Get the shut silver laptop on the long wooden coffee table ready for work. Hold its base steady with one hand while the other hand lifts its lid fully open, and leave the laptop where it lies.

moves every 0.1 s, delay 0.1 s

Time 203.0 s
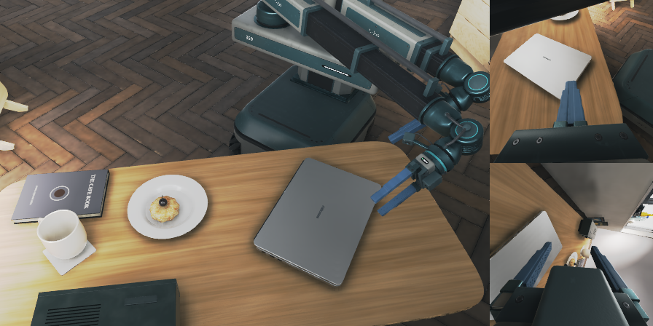C547 R577680383424550459456413476080e612648430 L602689447425565490487500599000e637648476

R500512500e501516500 L499512500e501516500
R500508500e501511500 L500508501e501511500
R500504501e500506500 L500505501e501506500
R500502501
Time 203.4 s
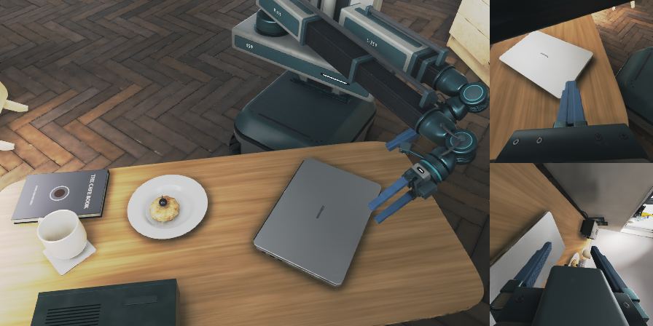C547 R576686383423548459457413477080e612655430 L602695447423564490487500599000e637655476

hold
hold
hold
L500500501
R499504501e500506500 L500504501e501506500
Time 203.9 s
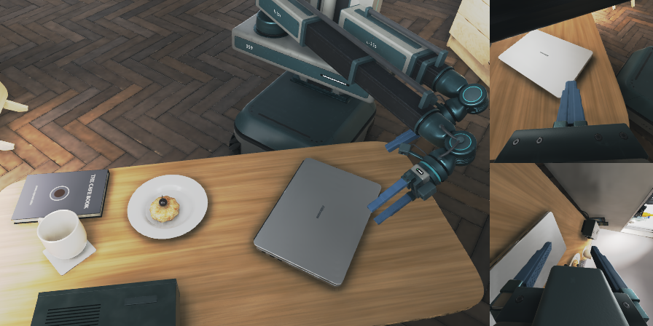C547 R576687383423549459457413477080e612656430 L602696447424564490487500599000e637656476

R500511501e500513500 L500511500e501513500
R500519500e500519500 L500519500e499519500
R500525500e499522499 L500526500e498522500
R500527500e498523499 L500528501e497523500
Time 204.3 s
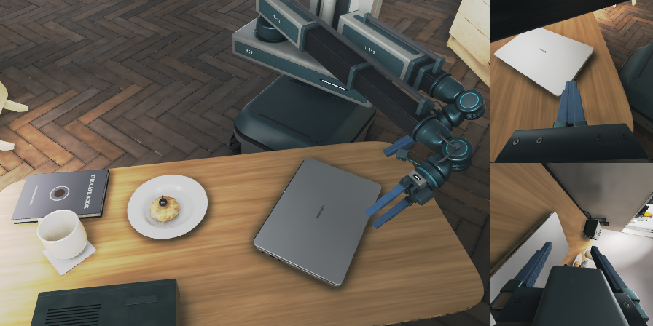C547 R577693383423549459457413477080e612661430 L602703447424564490487500599000e637661476

R500525501e499522500 L499525501e498522501
R500524501e499522500 L499524500e499522500
R499522501e500522500 L500523500e500522500
R500522500e500522500 L500522500e501522500
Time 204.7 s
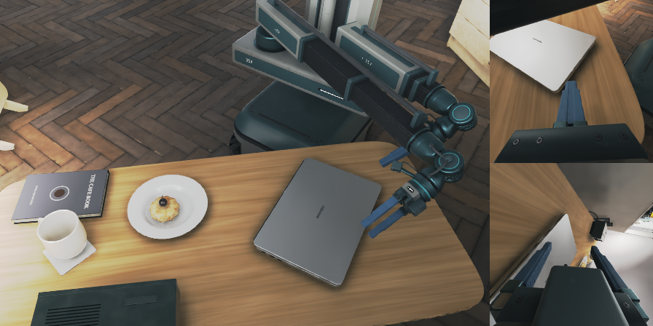C547 R576704383424550459456414476080e612671430 L602714447425565490487500599000e637671476

R500518500e501522500 L500518501e502522500
R500511500e502516501 L500511501e502516501
L500503500
hold
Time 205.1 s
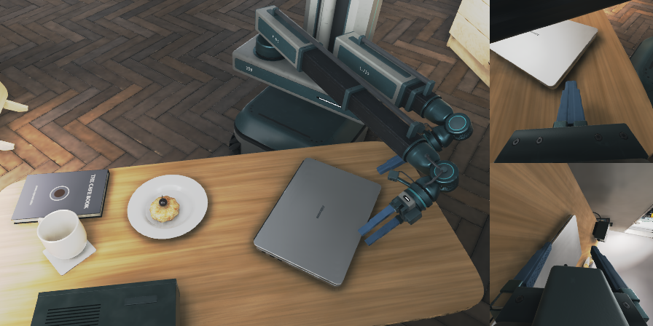C547 R576711383423548459457413477080e612680430 L602720447423564490487500599000e637680476

hold
R500498501
hold
R500502500501500498500 L499501498500500498500
R501509498502499495500 L496508493500499494500
R500513498503499493500 L495511490501499492500
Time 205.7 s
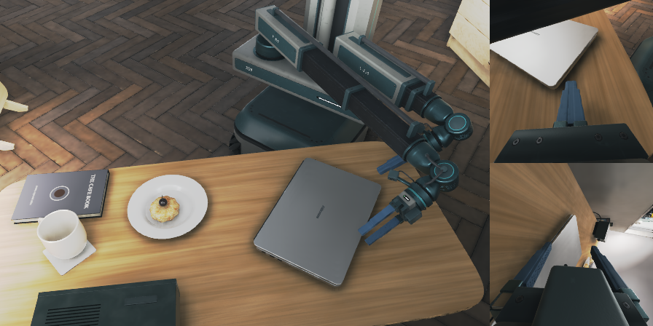C547 R577711383423550459456413476080e612680430 L602721447424564490487500599000e637680475

R496513501504500493500 L495511491501500492500
R492509503503500495500 L496508493500500494500
R492505504501500497500 L497504495500500496500
R494501504500500498500 L498502496
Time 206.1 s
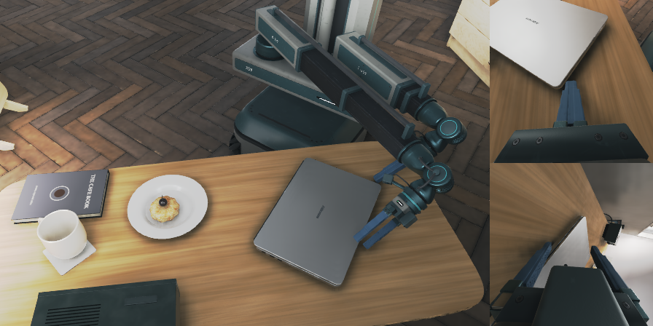C547 R575717383429558461449419472080e608680429 L600726443432572490486500599000e632680472

R494499503 L498500497500500498500
R495498502 L499499498
L499499498
hold
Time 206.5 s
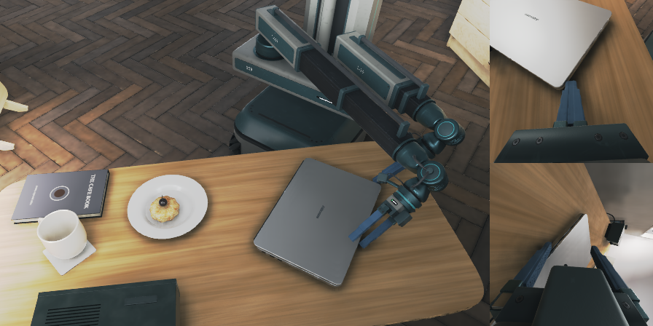C547 R573718384430560461447420472080e606680430 L599727442434574491487500599000e631680471

R497498501501500501500
hold
hold
R497495502499500502500
R497492503499500504500
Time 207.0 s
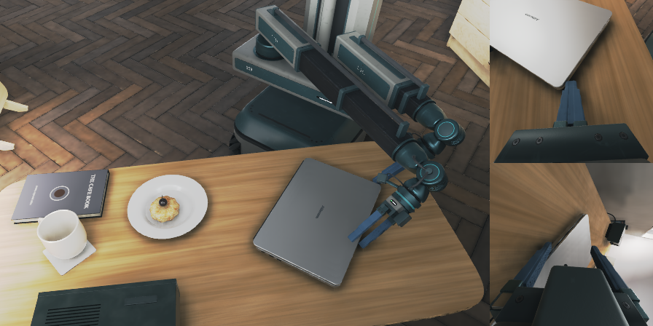C547 R573718384430560461447420472080e605680430 L599727442433574491487500599000e631680470

R498488503498500506500
R498485503497500507500
R499483504497500508500
R499483504497501508500 L499500500
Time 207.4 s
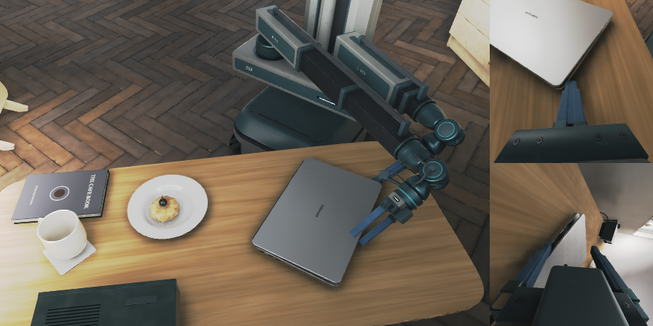C547 R573714384426554459453416475080e607680432 L599727441433574491487500599000e631680470

R499488503
hold
hold
R498500502501500499500 L499499500
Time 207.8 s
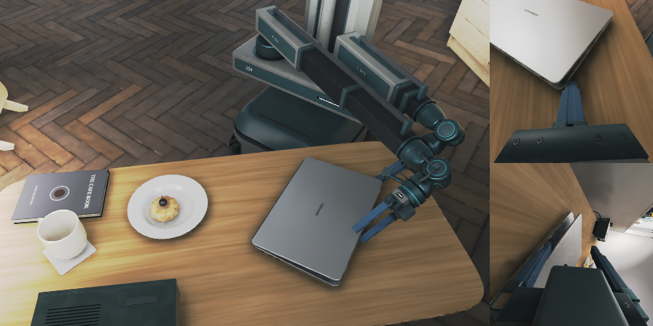C547 R573711384423549458457413477080e609680433 L599727441433574491487501599000e631680470

R497503501502500498500
R495505502503500497500
R495504502
R496494503499500502500
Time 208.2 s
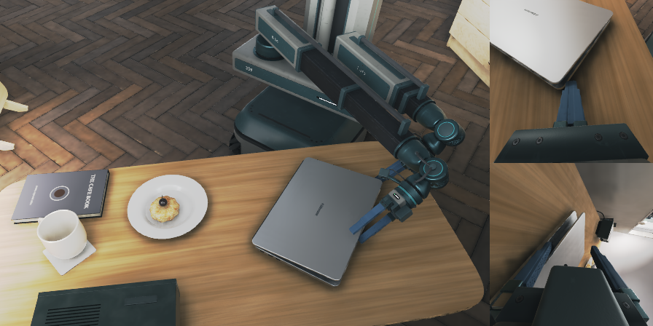C547 R572713385425552459454415475080e607680433 L599727441433574491487500599000e631680470

R499484503496500507500
R499477504495500510500
R499475505495500510500 L500498500500500500500
R499476505495500510500 L500493501500500503500
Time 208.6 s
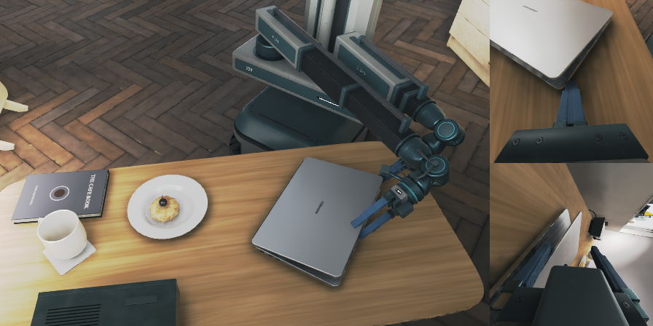C547 R572706386420541456464409481080e609680436 L599727441433574491487500599000e631680470

R498478505496500509500 L499489500499500506500
R499485504 L497489496499500505500
R499492503 L495492492500500503500
R499496502500501501500 L494496491
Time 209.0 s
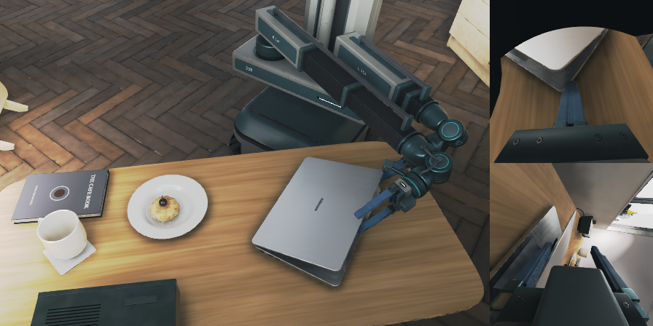C547 R571701387417533454471406484080e610680437 L598724439428569490487500599000e633680469

R499495502 L496499493500500499500
R499490503498500504500 L498502497500500498500
R498483505497500507500 L499502500500500498500
R496476507495501510500 L500501501
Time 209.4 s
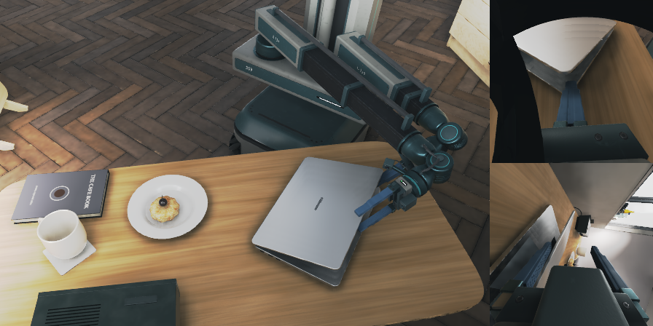C547 R571699387416529454474404486080e611680438 L597724437429570491487500599000e631680467

R494471509494503512500 L500501501500500499500
R490467511494505513500
R487465513494506514500
R483462515494507516500
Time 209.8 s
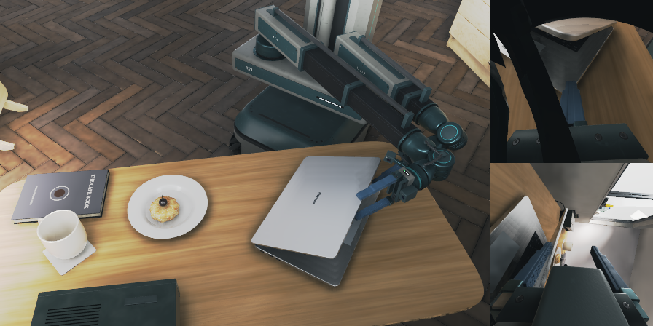C547 R568687391411511456490401496080e611680440 L597724438429570490487500599000e631680467

R479462517494507516500
R476464518495507515500
R473466519496507515500
R470468520496507514500
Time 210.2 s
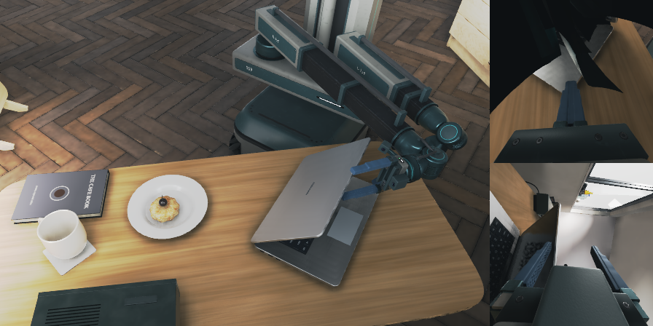C547 R560673397407489465510401504080e607680441 L597724438429570490487500599000e631680467

R468472520497507512500
R465475521498508511500
R465479521499508510500
R463483521499507508500
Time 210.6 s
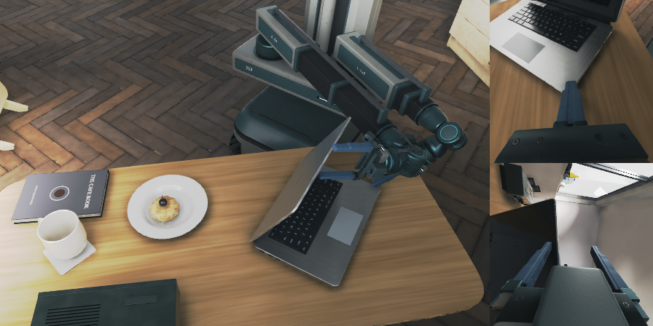C547 R547663406407473475526404506080e596680444 L597724438429570490487500599000e631680467

R461486521499507506500
R460491521500507504500
R460494521501507503500
R459498521501508501500
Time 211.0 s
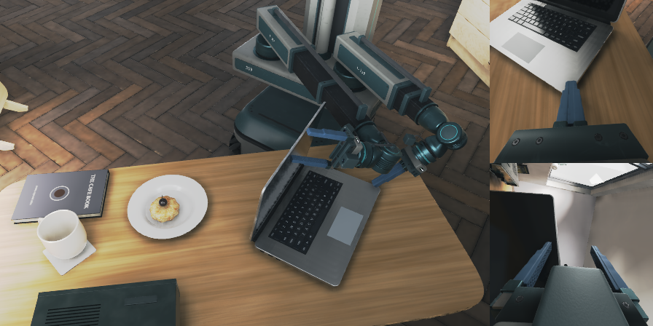C547 R531659414407466484534406503079e582680447 L597724438429570490487500599000e631680467

R459502520502508499500
R460505519502507497500
R461508518502506496500
R464510517501506495500
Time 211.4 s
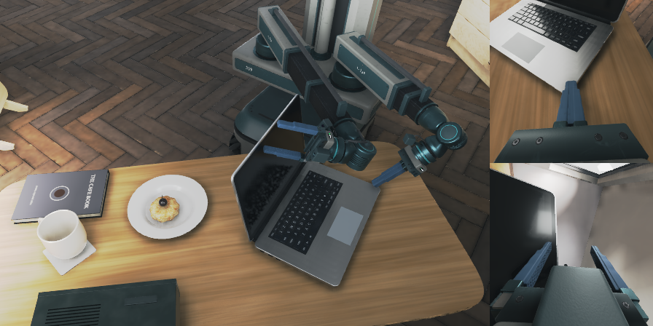C547 R515660422405469493532405497080e568680450 L597724438429570490487500599000e631680467

R468510514501505495500
R475510511501504495500
R479509509501504496500
R485507507501503497500
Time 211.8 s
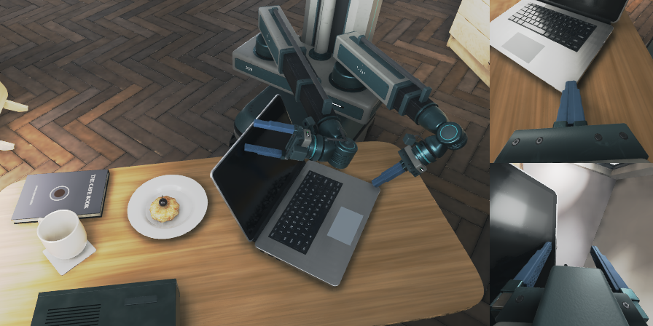C547 R503665428403476499524403493080e558680452 L597724438429570490487500599000e631680467

R490504505500501498500
R494502503500501499500
hold
R499499501500500500500
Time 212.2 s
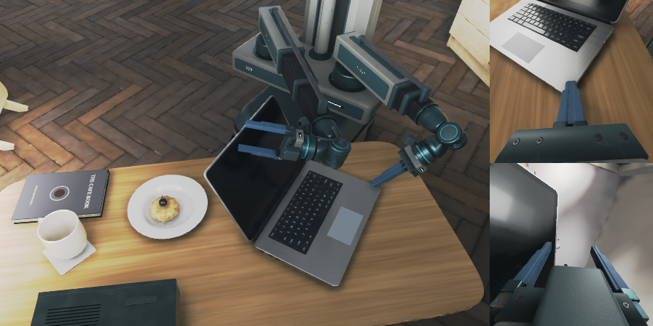C547 R500667429402479501521403492080e555680453 L597724438429570490487500599000e631680467

hold
R500498500 L500500500
R503496498500499502500 L501496502500500502500
R507494497 L502491503499500505500
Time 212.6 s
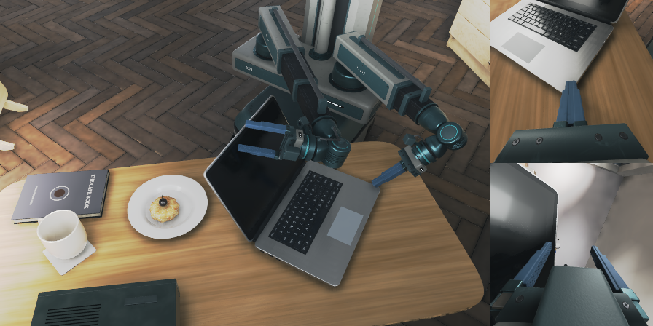C547 R500667429402479501521403492080e555680453 L597724438429570491487500599000e631680467

R510494495500499502500 L506491502499500505500
R510496493500499501500 L510493500500500503500
R512498492 L513495498500500502500
R514498491499499500500 L516494497500500503540
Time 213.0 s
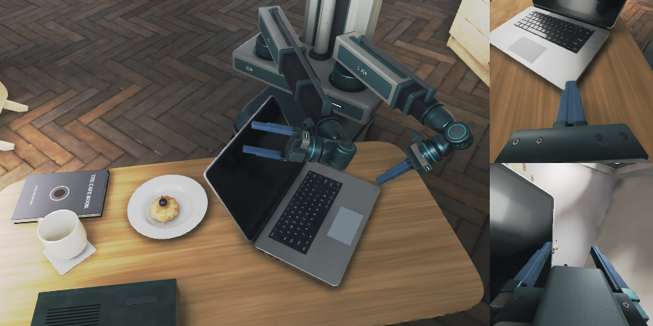C547 R504666426403477499523403493080e558680452 L600721438425566490487500599000e635680467

R515498490499498500500 L518494497500500503540
R515498490 L519494497500500503540
R514498491500499501500 L518494498500500503540
R513498491 L516495499500501502540
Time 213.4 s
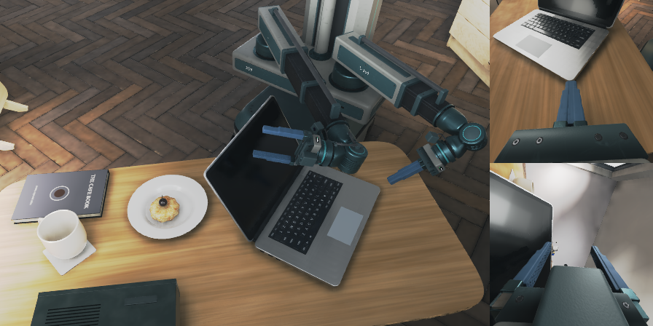C547 R510665422403476498524403494080e563680448 L608719436423562490486499599002e643680465

R511498493500499500500 L512496499500501502540
R508498496 L509496499500500501540
R504498498 L505497500500500501540
L501498501500500500528
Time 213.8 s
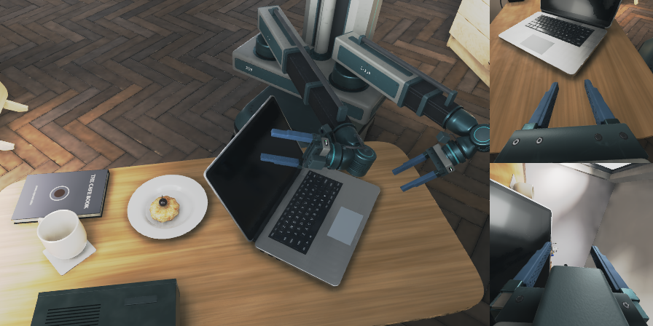C547 R515665419403476497524403494080e568680446 L613718436421561491487499599059e649680463

hold
hold
hold
hold
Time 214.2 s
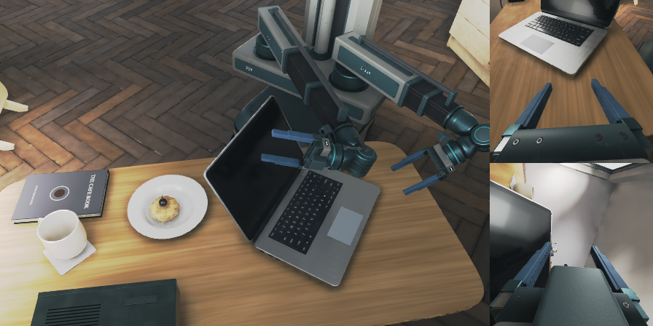C547 R515665419403476497524403494080e568680445 L613718436421561491487499599080e649680464

hold
hold
hold
hold
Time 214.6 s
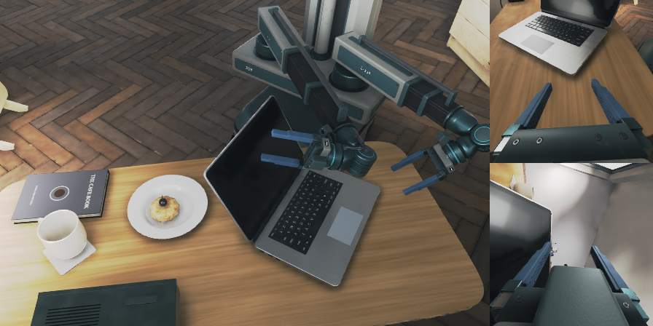C547 R515665419403476497524403494080e568680445 L613718436421561491487499599080e649680463

hold
hold
hold
hold
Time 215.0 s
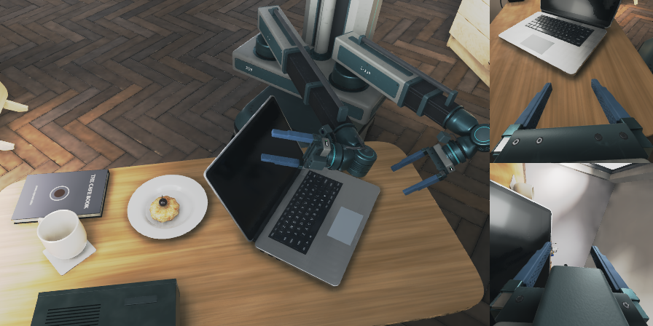C547 R515665419403476497524403494080e568680445 L613718436421561491487499599080e649680463

done
